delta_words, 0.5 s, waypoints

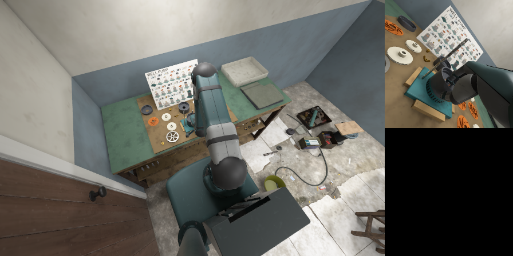R 9 892 563, 0 96 28, -26 -27 93, 12, tips 15 33 124, 21 61 125, 4 59 124. Base. Head -24 60. Camera 983, 0 86 50, 100 0 0

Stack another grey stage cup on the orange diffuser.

R left 1 up 95 away 2 tipaway 0 open 3t500499500i500500500m500505501 B500500500
